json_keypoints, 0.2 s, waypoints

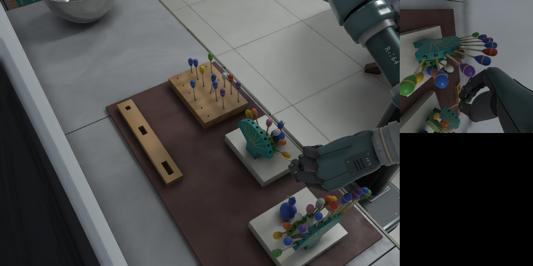R 554 90 1026, 6 -75 -66, 98 16 -10, 3, tips 16 38 124, 24 55 125, 6 57 125, -10 43 56, -22 41 51. Base. Camera 905 301 1585, -32 -52 -79, -85 53 0
{"arm": {"points": [547.1, 179.9, 1105.2, 542.5, 88.1, 1027.1, 565.4, 91.9, 1024.9], "thumb": [15.5, 37.6, 123.9], "index": [23.7, 55.1, 124.8], "middle": [5.8, 56.8, 125.3], "ring": [-10.5, 43.1, 55.7], "little": [-21.8, 41.5, 50.6]}, "base": [0.0, 0.0, 0.000]}

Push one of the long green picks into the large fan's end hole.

{"arm": {"points": [546.8, 181.2, 1102.1, 544.6, 87.4, 1026.5, 564.2, 90.8, 1024.5], "thumb": [14.5, 47.6, 120.9], "index": [22.7, 51.1, 123.3], "middle": [5.4, 50.9, 122.4], "ring": [-10.7, 43.4, 55.5], "little": [-21.0, 40.7, 51.3]}, "base": [-0.1, -0.4, 0.000]}
